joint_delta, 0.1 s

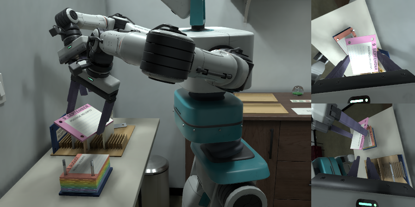R joints 109 32 -93 88 131 -82 5, 434 -39 245, -21 44 -87, 73 -52 -44, 26. L joints 112 48 -98 122 95 -67 -51, 438 99 189, 29 -31 -91, 75 -52 42, 104. Torso joints 374. Base. Camera 360 1019 505, -14 -95 -29, -99 15 -3

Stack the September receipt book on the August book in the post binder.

R492519490561408536427500 L497438478430537432556496 B500500500
